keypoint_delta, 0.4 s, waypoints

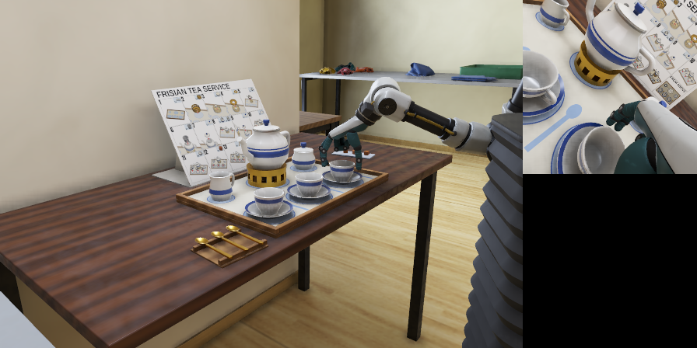R 216 333 1160, 0 100 0, -89 0 46, 80, tips 15 -1 125, 24 94 125, 7 94 125, -10 41 62, -22 39 57. Base. Camera 396, -1 30 96, 100 2 0

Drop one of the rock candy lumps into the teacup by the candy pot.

R500485500496501501504501497t500500500i500501500m500500500r500500503l500500503 B500500500
